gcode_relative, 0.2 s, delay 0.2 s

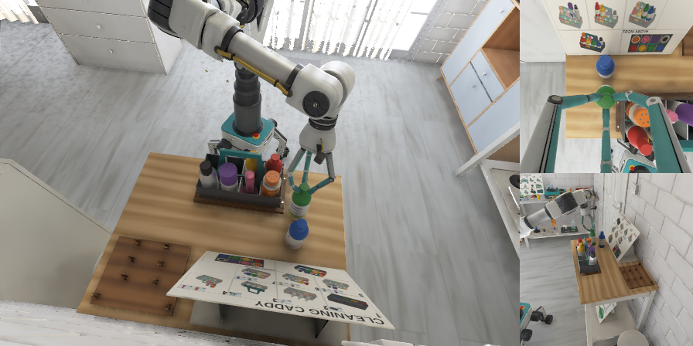R 538 -596 186, 10 -25 -96, -98 14 -14, 23, tips 0 -17 198, 15 10 199, -16 9 199. Base. Camera 575 -955 782, -24 48 -84, 87 48 3

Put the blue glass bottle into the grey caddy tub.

G91 G1 X-18.7 Y20.5 Z35.6 A0.2 B0.1 C0.0 S7.8
